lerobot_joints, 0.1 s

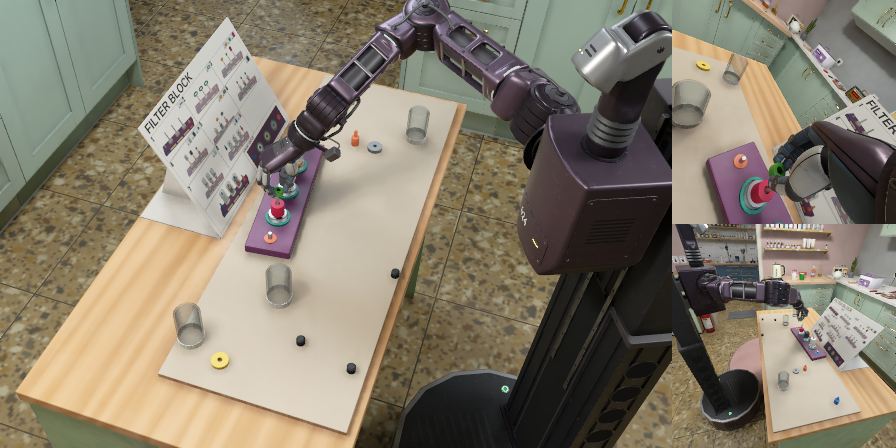R joints 105 65 -123 107 -118 42 -131, 506 -286 139, 0 0 -100, 99 14 0, 13, tips 13 26 104, 20 51 105, 5 51 105, -9 35 49, -18 34 45. Torso joints 686. Base. Camera 562 749 1168, -11 -67 -74, -99 13 4
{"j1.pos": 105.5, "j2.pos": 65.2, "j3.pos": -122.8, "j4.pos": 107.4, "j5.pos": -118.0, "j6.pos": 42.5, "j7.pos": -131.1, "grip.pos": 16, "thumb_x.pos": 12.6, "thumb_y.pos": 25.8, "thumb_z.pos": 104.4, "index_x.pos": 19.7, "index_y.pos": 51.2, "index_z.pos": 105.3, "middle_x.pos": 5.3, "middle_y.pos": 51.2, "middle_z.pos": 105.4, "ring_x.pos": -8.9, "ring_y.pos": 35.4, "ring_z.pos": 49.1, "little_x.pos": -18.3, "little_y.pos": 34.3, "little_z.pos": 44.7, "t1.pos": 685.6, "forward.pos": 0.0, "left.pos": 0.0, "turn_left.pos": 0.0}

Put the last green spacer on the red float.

{"j1.pos": 104.1, "j2.pos": 66.8, "j3.pos": -121.3, "j4.pos": 105.1, "j5.pos": -115.8, "j6.pos": 41.7, "j7.pos": -135.9, "grip.pos": 0, "thumb_x.pos": 13.8, "thumb_y.pos": 32.4, "thumb_z.pos": 102.5, "index_x.pos": 19.5, "index_y.pos": 47.9, "index_z.pos": 104.4, "middle_x.pos": 5.2, "middle_y.pos": 48.4, "middle_z.pos": 104.2, "ring_x.pos": -9.0, "ring_y.pos": 35.5, "ring_z.pos": 48.9, "little_x.pos": -18.0, "little_y.pos": 34.3, "little_z.pos": 44.6, "t1.pos": 683.9, "forward.pos": 0.1, "left.pos": -0.1, "turn_left.pos": 0.0}
